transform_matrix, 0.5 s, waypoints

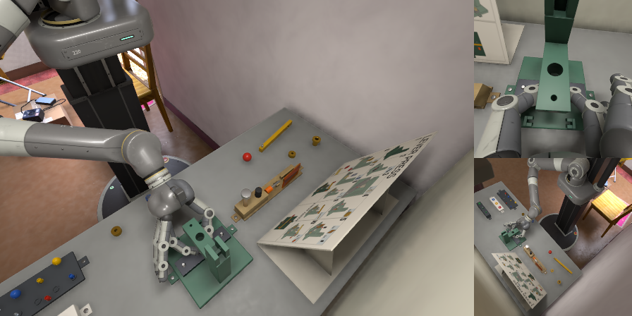R 610 -9 49, 78 4 -63, 8 -100 3, 19, tips 0 -24 176, 30 110 168, 0 18 178, -30 108 169. Camera 860 -82 667, -51 39 -76, 61 79 0
matrix: 0.624 0.081 0.777 0.610 0.074 -0.996 0.044 -0.009 0.778 0.030 -0.628 0.049; gripper: 0.019; thumb: 0.000 -0.024 0.176; index: 0.030 0.110 0.168; middle: 0.000 0.018 0.178; ring: -0.030 0.108 0.169

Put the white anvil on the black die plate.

matrix: 0.624 0.080 0.778 0.610 0.074 -0.996 0.043 -0.009 0.778 0.031 -0.627 0.046; gripper: 0.003; thumb: 0.000 -0.022 0.175; index: 0.030 0.109 0.169; middle: 0.000 0.015 0.178; ring: -0.030 0.110 0.168
